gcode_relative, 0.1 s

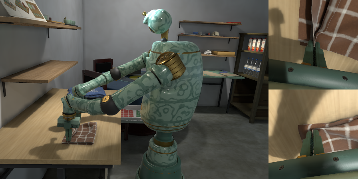R 547 -110 832, 6 1 -100, -100 1 -6, 4. L 548 103 830, 5 0 -100, -100 0 -5, 3. Base. Camera 242 1127 1397, -4 -96 -26, -100 3 5

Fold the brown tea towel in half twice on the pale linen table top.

T1 G91 G1 X0.0 Y0.0 Z0.0 A0.0 B0.0 C0.0 S2.8
T2 G91 G1 X0.0 Y0.0 Z0.0 A0.0 B0.0 C0.0 S2.3
